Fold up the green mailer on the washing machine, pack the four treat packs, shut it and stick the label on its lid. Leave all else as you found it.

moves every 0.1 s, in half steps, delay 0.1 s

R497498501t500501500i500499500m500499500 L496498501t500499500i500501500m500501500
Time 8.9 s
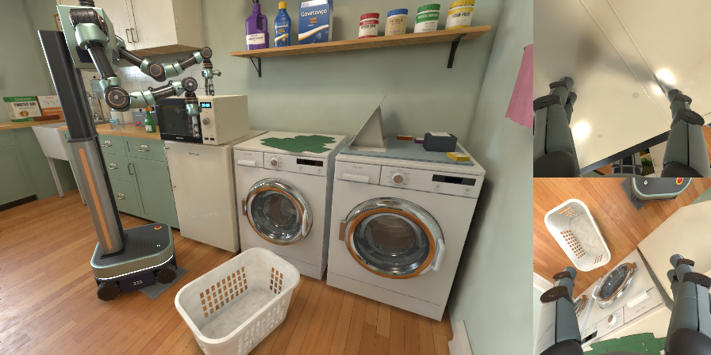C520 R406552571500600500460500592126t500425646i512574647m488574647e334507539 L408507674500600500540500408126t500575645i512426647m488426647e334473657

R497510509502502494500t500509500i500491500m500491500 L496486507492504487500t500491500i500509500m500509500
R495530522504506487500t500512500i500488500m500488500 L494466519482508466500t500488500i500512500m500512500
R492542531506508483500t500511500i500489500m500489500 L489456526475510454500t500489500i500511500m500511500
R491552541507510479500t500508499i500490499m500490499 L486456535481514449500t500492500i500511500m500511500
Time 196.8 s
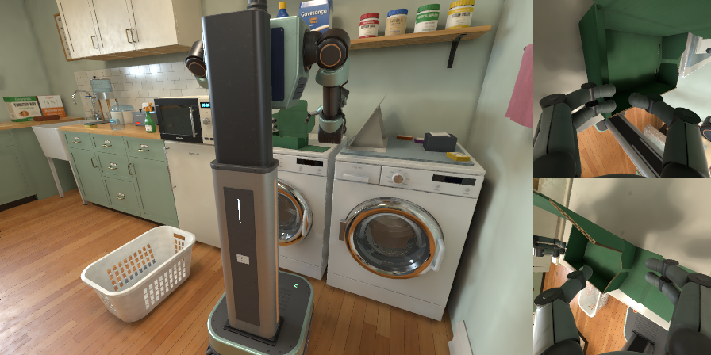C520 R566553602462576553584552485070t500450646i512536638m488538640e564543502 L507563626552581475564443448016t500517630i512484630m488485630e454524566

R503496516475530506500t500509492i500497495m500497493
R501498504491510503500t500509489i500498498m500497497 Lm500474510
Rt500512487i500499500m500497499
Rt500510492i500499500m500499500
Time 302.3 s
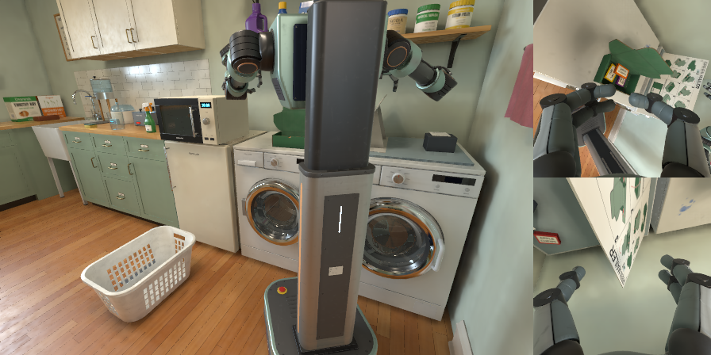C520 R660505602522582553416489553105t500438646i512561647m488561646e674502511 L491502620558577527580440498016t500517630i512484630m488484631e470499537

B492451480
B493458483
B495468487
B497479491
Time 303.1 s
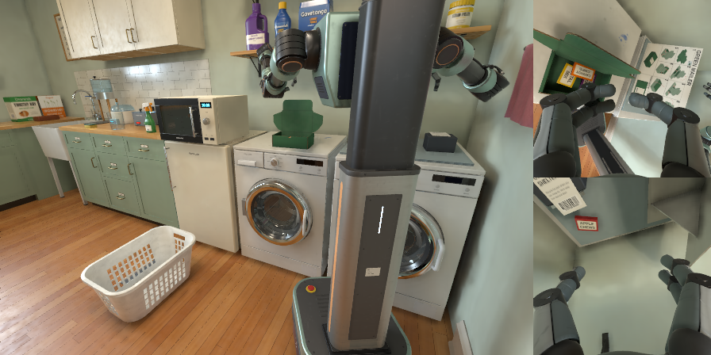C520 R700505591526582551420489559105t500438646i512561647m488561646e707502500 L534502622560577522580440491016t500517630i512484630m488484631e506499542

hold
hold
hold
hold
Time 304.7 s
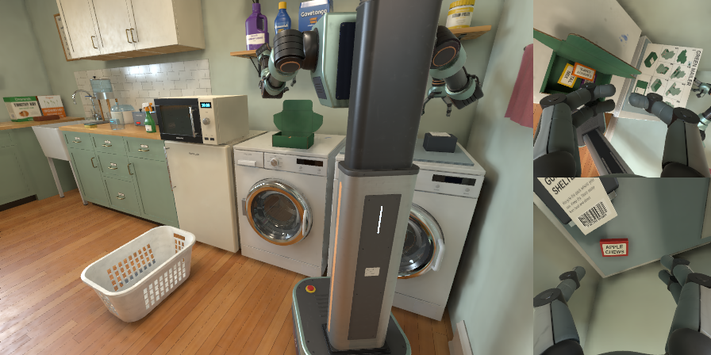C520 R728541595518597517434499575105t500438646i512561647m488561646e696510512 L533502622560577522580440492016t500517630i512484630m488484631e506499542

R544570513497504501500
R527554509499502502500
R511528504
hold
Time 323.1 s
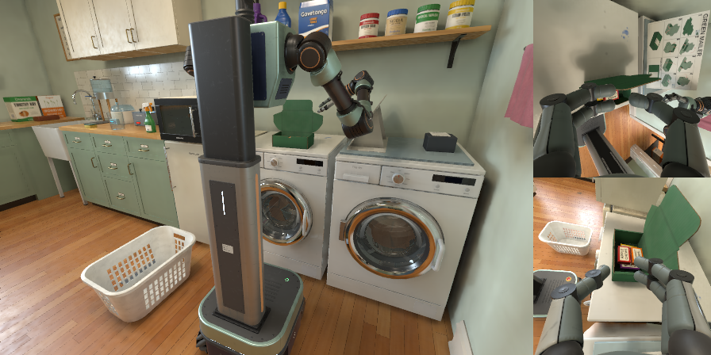C520 R571528584430554546540476589033t500474646i512524646m488524646e587535492 L514502654563577492567440456016t500517630i512484630m488484631e454499595

hold
Lt500502502i500498503m500498502
Lt500513511i500486512m500486511
Lt500532517i500465518m500465517
Lt500547514i500453514m500453514
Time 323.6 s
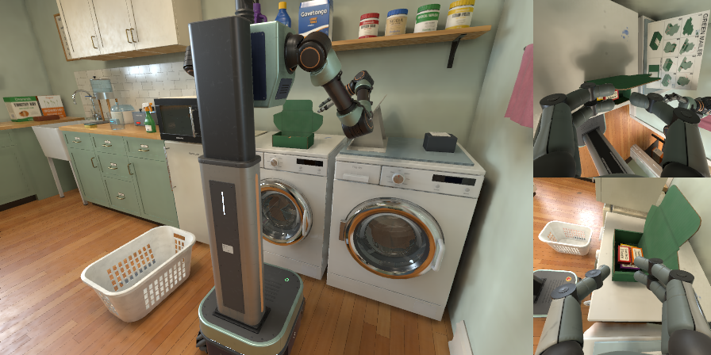C520 R571528584430554546540476589033t500474646i512524646m488524646e587535492 L514502654563577492567440456023t500520633i512481634m488481634e454499595

Lt500544506i500457505m500457505
Lt500526500
Lt500513497i500487497m500488497
hold
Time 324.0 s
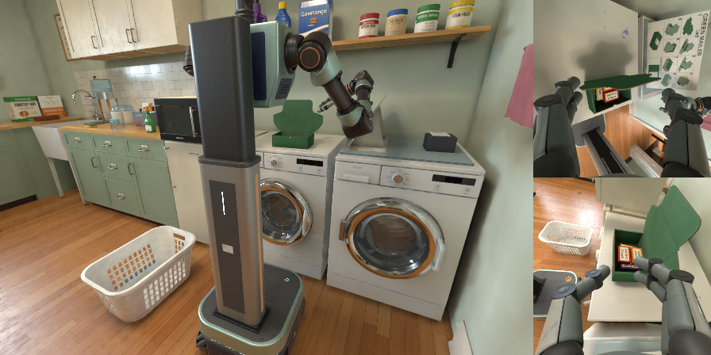C520 R571528584430554546540476589033t500474646i512524646m488524646e587535492 L514502654563577492567440456122t500570647i512431648m488431648e454499595

Lt500504498i500498499m500498499
R499494516 L498504493510512495500t500493500i500508500m500508500
R501484549 L499514489530530487500t500488500i500512500m500513500
R499476580498500499500 L500522487542544482500t500487500i500512500m500512500
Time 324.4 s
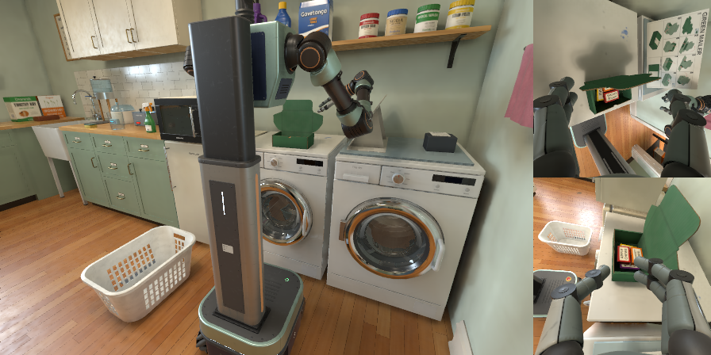C520 R571527585430554546540476589033t500474646i512524646m488524646e586535494 L515502654564576492565441452126t500573646i512428647m488429647e453500595

R498472601497500501500 L500524487545548479500t500491500i500511500m500511500
R498472602497500501500 L500524487545548479500t500494500i500511500m500511500
R499470597498500499500 L499524483545550479500t500495500i500511500m500512500
R499472584498500499500 L502522482547550480500t500495500i500511500m500511500
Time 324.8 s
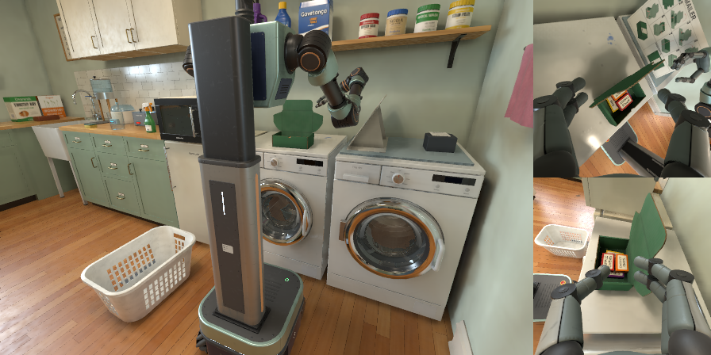C520 R571522605429554545540478589033t500474646i512524646m488524646e580527516 L515507652572569493534455417098t500559646i512444647m488444647e449509592

R500478570 L501522484547550480500t500493500i500511500m500511500
R500486544 L503522484545548479500t500492500i500512500m500512500
R500492519501502498500 L503522484545550479500t500491500i500512500m500512500
L503522486545550479500t500491500i500512500m500512500
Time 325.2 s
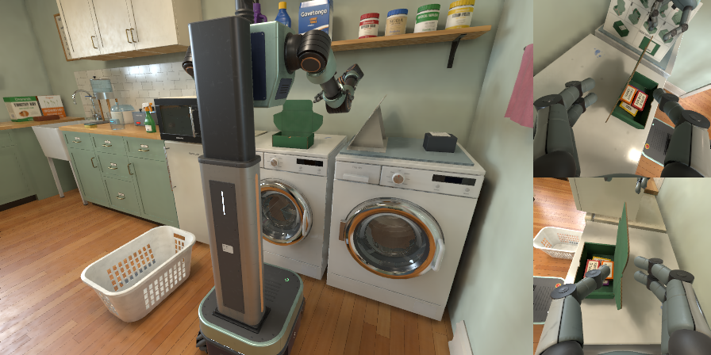C520 R571518621428554543539479590033t500475646i512524646m488524646e577515530 L516513648578561487495485401077t500552646i512457647m488458647e446515590

L503522484547550480500t500491500i500512500m500512500
L502518488537538485500t500491500i500512500m500511500
L501506492517518493500t500490500i500505500m500506500
Lt500489500i500505500m500504500
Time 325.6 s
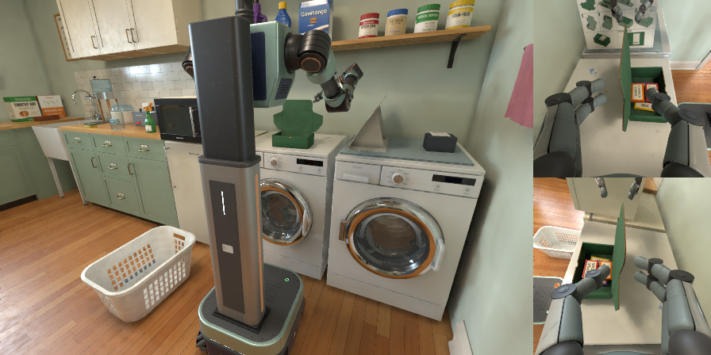C520 R571518622429555544539479590033t500475646i512524646m488524646e577515531 L517517646580555478462519409053t500541646i512471647m488472647e445516589

Lt500488500
L499498497t500497499i500505499m500504499
Lt500490497i500509498m500509498
R499498496 L500498500501502498500t500496500i500500499m500499500
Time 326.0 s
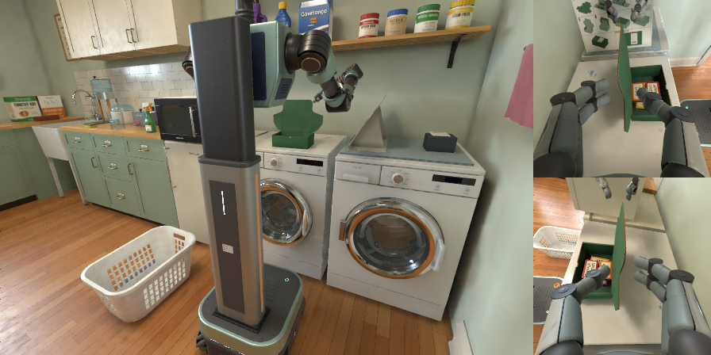C520 R571518622429555544539479590033t500475646i512524646m488524646e577515531 L517518645580555477460521411036t500529646i512476647m488476647e445516589

R499498496500502500500 L504498501t500497500i500498500m500497500
R491504501 L514506496502502501500
R480514510503502499500 L524514491
R472518514 L529518489
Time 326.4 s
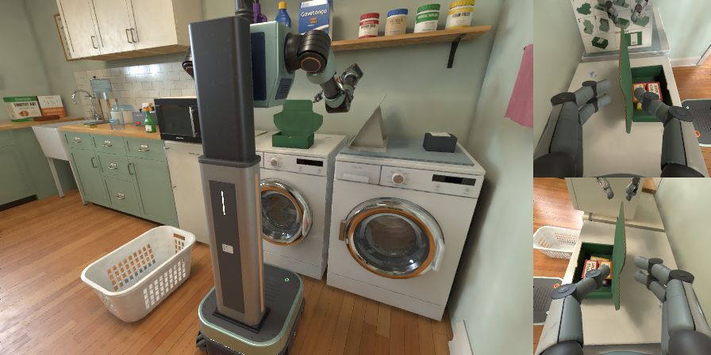C520 R571518622429555545540479589033t500475646i512524646m488524646e577516530 L518518646580555476459521411032t500525645i512477646m488476646e446515589

R470518515500500500500 L529518489
R472520516 L529518489
R472518514 L529518489
R483510507 L518512491
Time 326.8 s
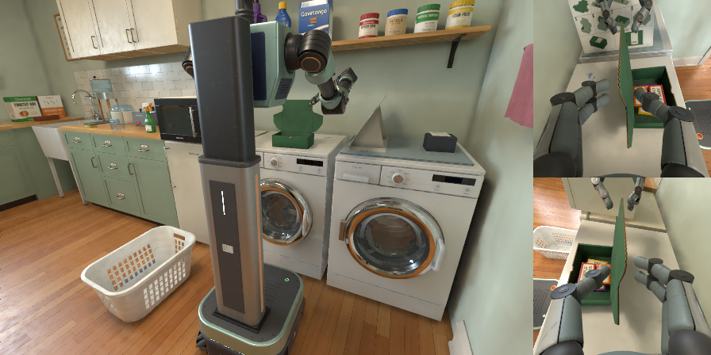C520 R565523626430555545540479589033t500475646i512524646m488524646e572517532 L525523644580555476459521411033t500526645i512476646m488475646e451517587

R494502500
hold
Rt500504500i500497500m500497500 Lt500497500i500502500m500502500
Rt500505500i500495500m500496500 L499498497t500495500i500504500m500504500
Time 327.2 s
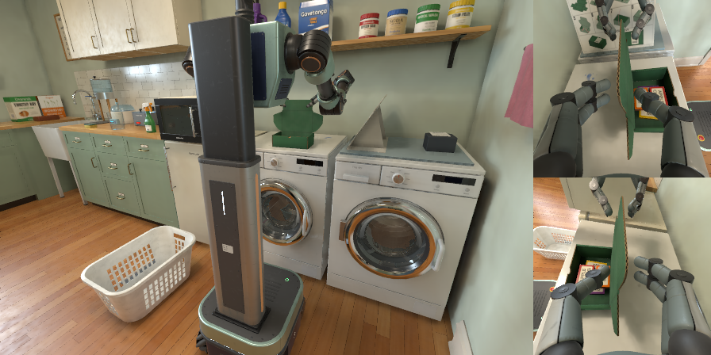C520 R563524627430555545540479589032t500475646i512524646m488524646e570518532 L527524643580555476459521411033t500526645i512476646m488475646e452517586

Rt500505500m500496500
Rt500505500i500496500m500496500 Lt500496500i500504500m500504500
Rt500505500i500496500m500496500 Lt500496500i500504500m500504500
Rt500505500i500496500m500496500 Lt500496500m500504500
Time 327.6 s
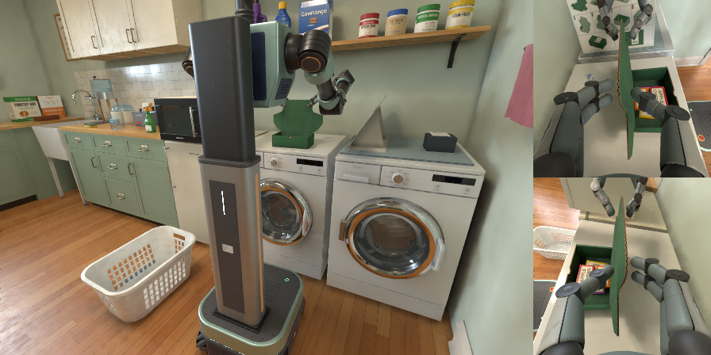C520 R563525627430555545540479589021t500481646i512519646m488520646e570518532 L527524643580555476459521411023t500520645i512481646m488480646e452517586

Rt500505500i500496500m500496500 Lt500496500i500504500m500504500
Rt500505500i500495500m500496500 Lt500496500m500504500
Rt500505500m500496500 Lt500496500i500504500m500504500
Rt500505500i500495500m500496500 Lt500496500i500504500m500504500
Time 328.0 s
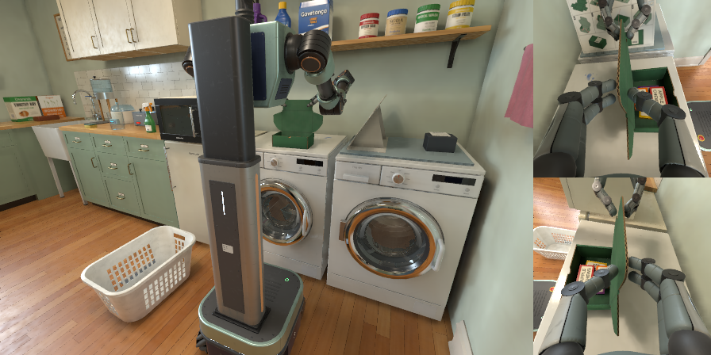C520 R563524627430555545540479589011t500487646i512514646m488515646e570518532 L527524643580555476459521411014t500515645i512485646m488484646e452517586

Rt500505500i500495500m500495500 Lt500496500m500504500
Rt500505500i500495500m500495500 Lt500496500i500504500m500504500
Rt500501500i500499500m500495500 Lt500496500i500504500m500504500
Rt500500499i500500499m500495500 Lt500496500m500504500
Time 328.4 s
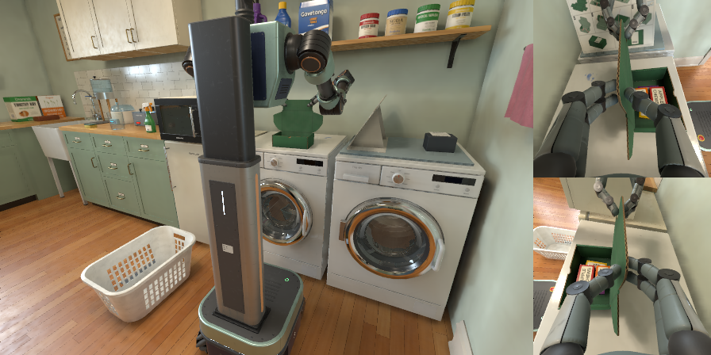C520 R563524627430555545540479589002t500491646i512511647m488510646e570518532 L527524643580555476459521411005t500511645i512489646m488489646e452517586

Ri500500499m500495500 Lt500501500i500499500m500504500
Rt500505498i500496499m500498499 Lt500501500m500504500
Rt500514494i500489496m500493496 Lm500504500
Rt500521489i500483493m500487493 Lt500496498i500503499m500501499
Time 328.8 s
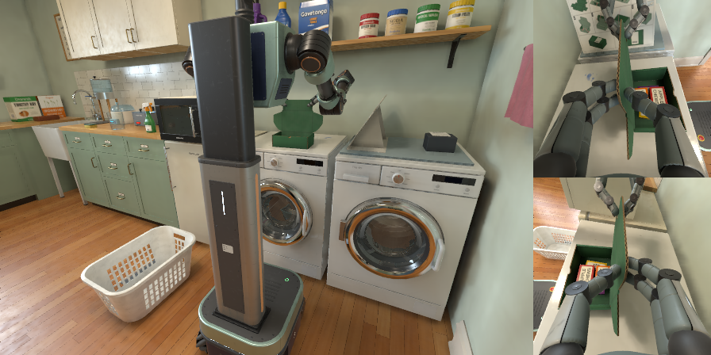C520 R563524627430555545540479589000t500491645i512511647m488507646e570518532 L527524643580555476459521411003t500511646i512488646m488493646e452517586

Rt500523487i500481491m500485491 Lt500487494i500510496m500507496
Rm500485492 Lt500479489i500516493m500513493
Rt500521488 Lt500479488i500517492m500515492
Lt500480489i500516493
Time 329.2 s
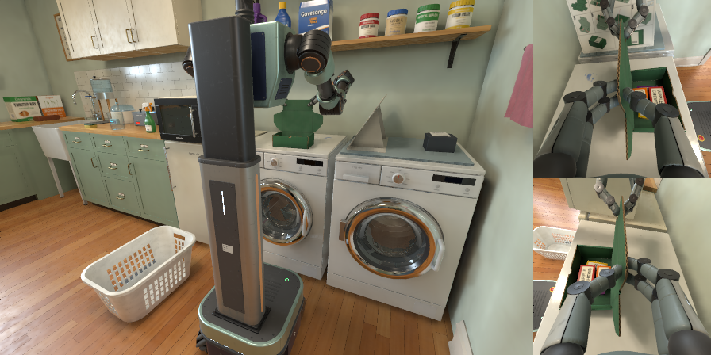C520 R563525627430555545541479589000t500494645i512510646m488506646e570518532 L527525643580555476459521411000t500507644i512490646m488494645e452517586

hold
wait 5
R495498484522500491500 L494500487520500490500
R490500473542500480500 L487502475542500480500
R485502468550500477500 L484502467552500477500
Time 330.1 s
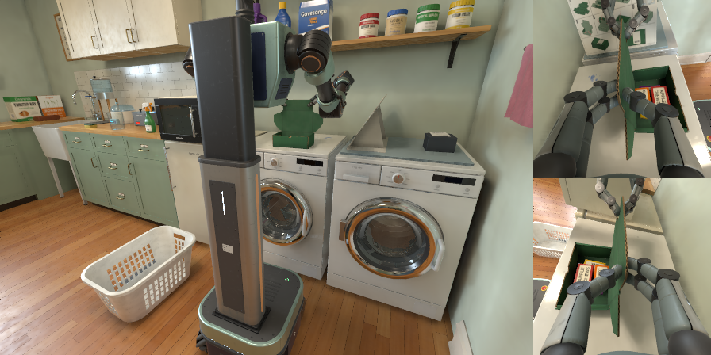C520 R562525626432553551539467586000t500494645i512510646m488506646e570521530 L527525642583553482461532414000t500507644i512491646m488495645e451520585

R487504470550500477500 L485504470550500477500
R489506471552500477500 L487508475551500475500
R490510473552500477500 L487510475552500475500t500481490i500517492m500514493
R491510476550498477500 L487510477550500477500
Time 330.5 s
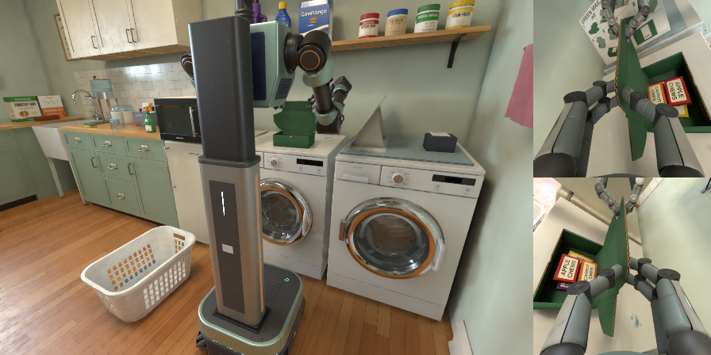C520 R559526620441541569531432567000t500494645i512511647m488506645e565536516 L524526636591541500470568433000t500507644i512490646m488495645e443535572

R491512476552498477500 L489514477550502477500
R492514480550500477500 L491514482549500478500
R493516483550500477500 L491518484552500477500i500519491
R494518485552500477500t500520489i500479490 L492520487552500475500
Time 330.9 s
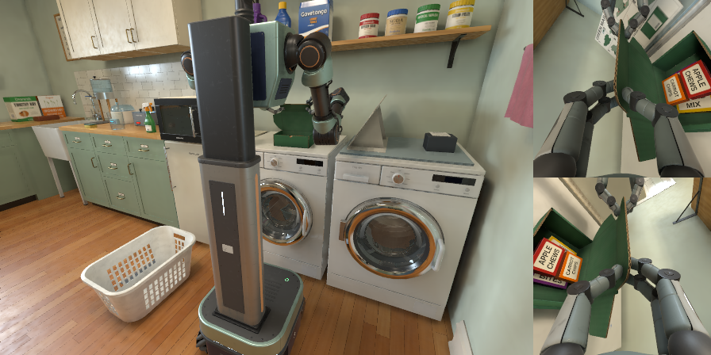C520 R558529616446522581516408536000t500494645i512511647m488506645e560545503 L522528632597522512484592464000t500507644i512490646m488495645e435544559

R494520487552500475500 L494520487550500477500
R496522488552500475500 L495522490550500477500
R497522491550498477500 L497524491552500477500
R497524495550500477500 L497524495552500477500
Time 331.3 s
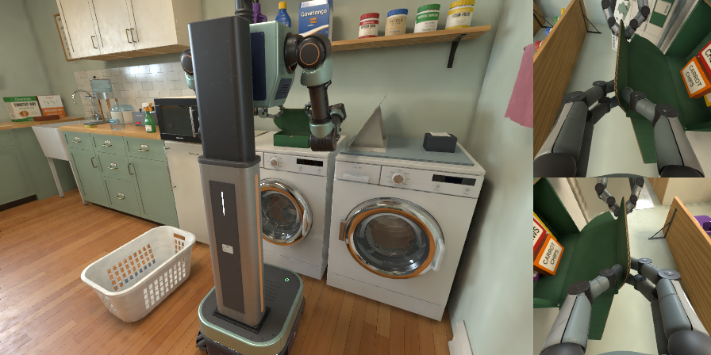C520 R557533614448499585500400499000t500494645i512511647m488506645e555549493 L521533630599499516501600500000t500507644i512490646m488495645e431549550

R499524497552500475500 L499524497552500477500
R500524500552500475500 L500524500552500477500
R501522503551500475500 L501522503552500477500
R503522505550500477500 L504522508552500477500
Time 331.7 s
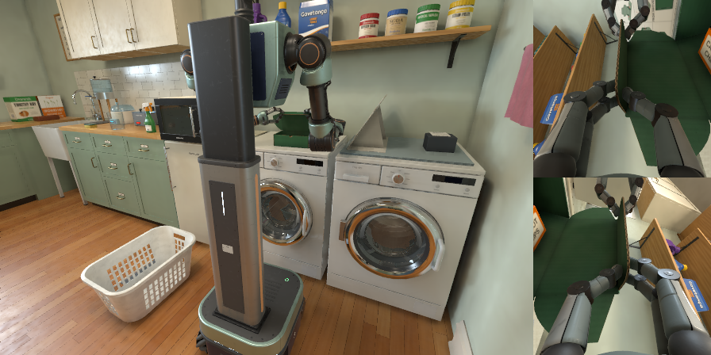C520 R557538613445477581483409462000t500494645i512511647m488506645e554549494 L521538630597477511518591537000t500507644i512490646m488495645e433549549

R504518508545500479500 L503520509547500480500
R501502503508502494500 L501502503509498497500
R498486493471502511500 L496486492472500516500
R493476483453500520500 L492476485454500523500
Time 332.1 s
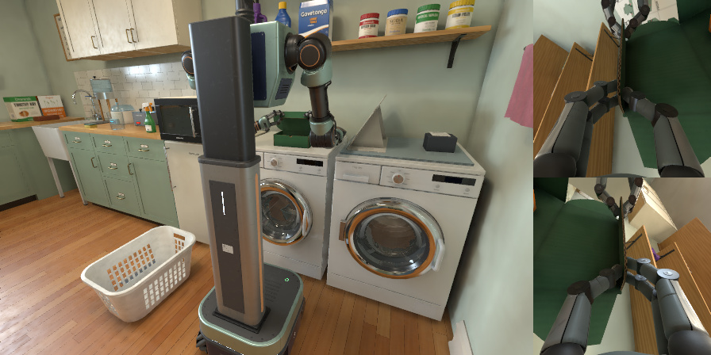C520 R557540615444468576476418448000t500494645i512509646m488507646e556547500 L522540631594467507524582552000t500507644i512491646m488494646e437546555

R494472485451500522500 L494472485450500523500
R499472496451500522500 L497472495450500523500
R503474505450500523500 L501474503450500523500
R503472505450500523500 L501474504450500523500
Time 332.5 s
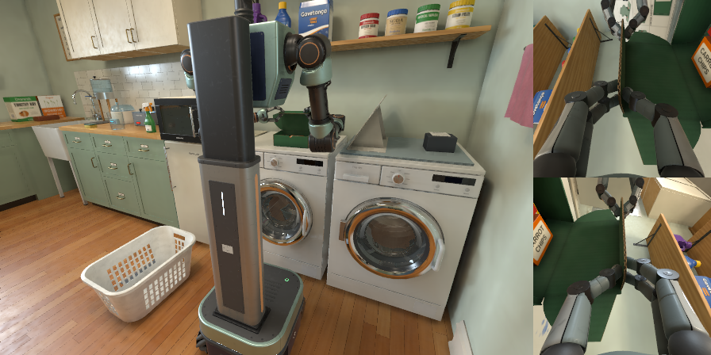C520 R556535613447489584491402482000t500494645i512509646m488506645e554550492 L521535629598489515508598518000t500507644i512491646m488494645e432549548

R501474503455500521500t500515492i500486493m500488494 L499474502455500521500t500486493i500513494m500511495
R501482498472500514500t500505497i500495498m500496498 L498482499470500513500t500495498i500505498m500504498
R499492497489500507500t500499500i500501500m500501500 Lt500501500i500499500m500499500
R499498497497500501500t500498500i500502500m500502500 Lt500502500i500498500m500498500
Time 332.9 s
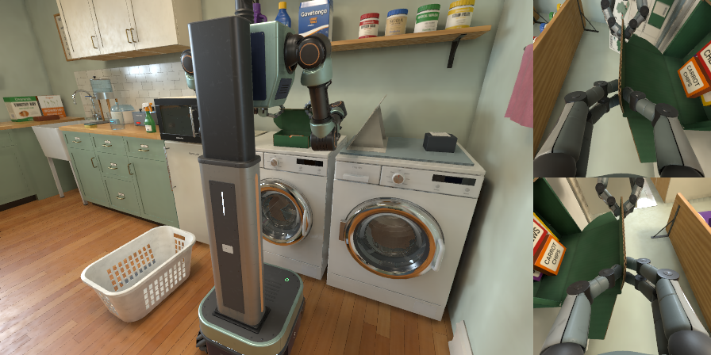C520 R557532614448505585504400509000t500492645i512509646m488507646e556549494 L522532630599506516496599491000t500508645i512491646m488493646e432548551

Rt500497500i500503500m500503500 Lt500503500i500497500m500497500
Rt500497500i500504500m500504500 Lt500504500i500496500m500496500
Rt500487500i500512500m500512501 Lt500513500i500487500m500487500
Rt500486500i500513500m500513501 Lt500513500i500485500m500486500
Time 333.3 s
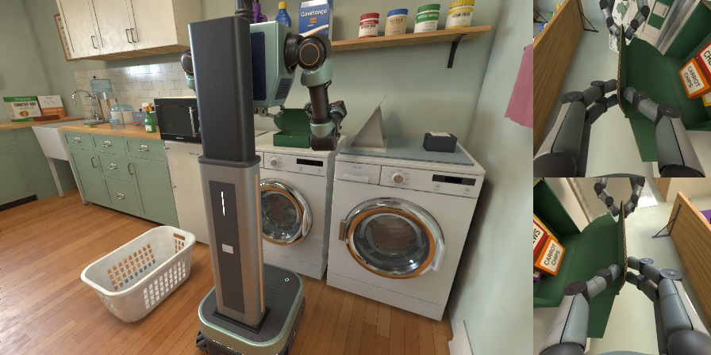C520 R557531614448506585504401509006t500489645i512514647m488511646e556549494 L521532630599506516496599491007t500512645i512486646m488489646e431548551

Ri500510500m500511500 Lt500511500i500490500
Rm500506500
Rm500503500 Li500501500
Lm500499500
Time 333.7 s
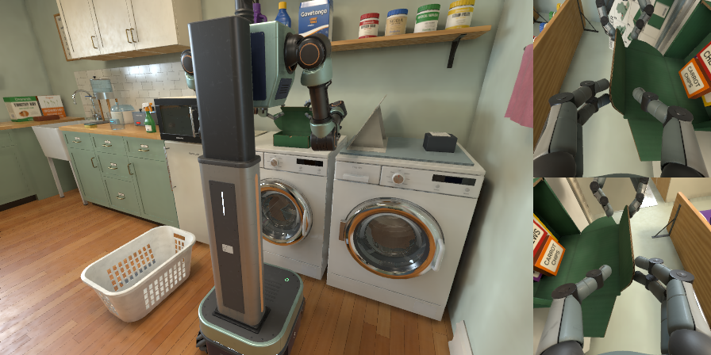C520 R557532614448506585504401509031t500476645i512526647m488523646e556549494 L521532630599506516496600491032t500525645i512475646m488477646e431548551

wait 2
R511496478t500499500i500501500m500501500 L478496495t500501500m500499500
R522494459 L456494492
R525494451i500499500 L445494488
R527494458497500503500 L451494490496498501500
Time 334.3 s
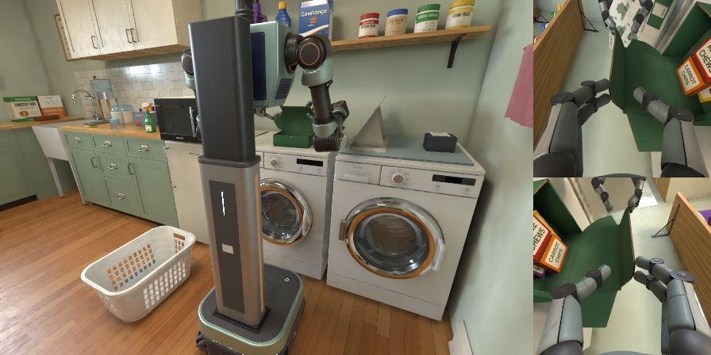C520 R560531610448506585504401509033t500475645i512526647m488524646e559549490 L517531630599506516496599491032t500525645i512476646m488476646e426548551

R532500481473504512500 L465500509473494512500
R537502508449508521500 L483502532450492523500
R539502521439508524500 L490504543440490528500
R540504524434508527500 L491504546435490529500
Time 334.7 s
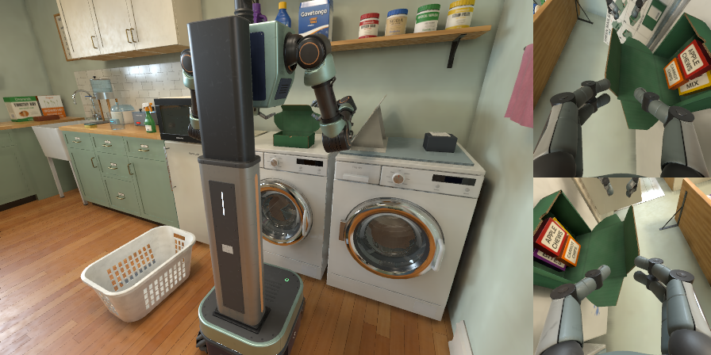C520 R566531606449518584512405528032t500475645i512525647m488524646e567547487 L509531632597517517488595472033t500526645i512476646m488476646e419546554

R537504521434510527500 L491502541435488529500
R536502518437510525500 L489502539437488530500
R537502521437508525500 L489502539439490530500
R539502523436508527500 L491504539440490528500
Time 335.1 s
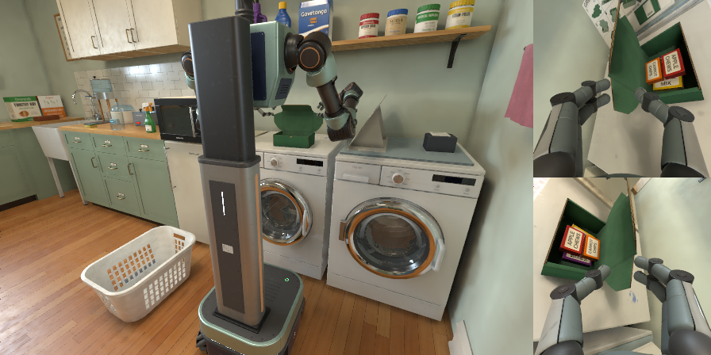C520 R575533611448546571532433567032t500475645i512525647m488524646e575539503 L507533642589545509474566430033t500526645i512476646m488476646e425538569

R537502523439510526500 L492504542440490528500
R534504520444508523500 L492504537442490527500
R522500511461506515500 L494500523462492519500
L496498505
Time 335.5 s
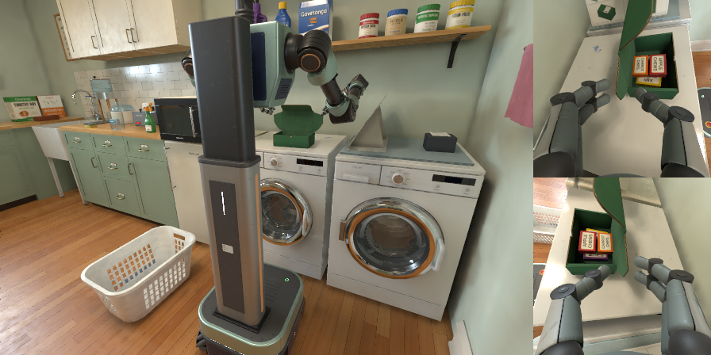C520 R583535616440563549546477586032t500475645i512525647m488524646e580523521 L505535651577563490470522407033t500526645i512476646m488476646e436524584

R497498495498500499500
L498496493500500500500
L499498497
hold
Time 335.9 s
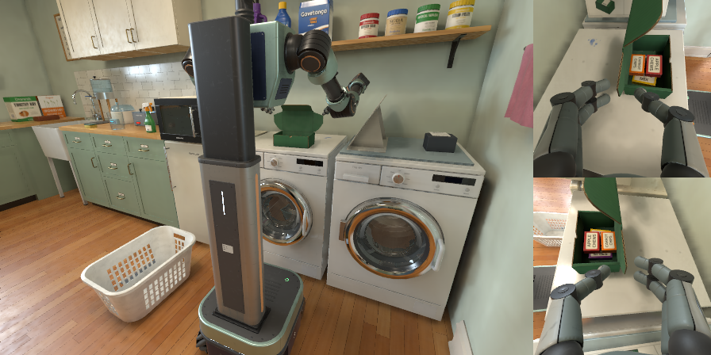C520 R584535616439565545547484587032t500475645i512525647m488524646e580520524 L504535651575565487471515406033t500526645i512476646m488476646e437522586

hold
hold
R503496505492500504500 L504496506492500504500
R502498513485500508500 L511498512485500508500
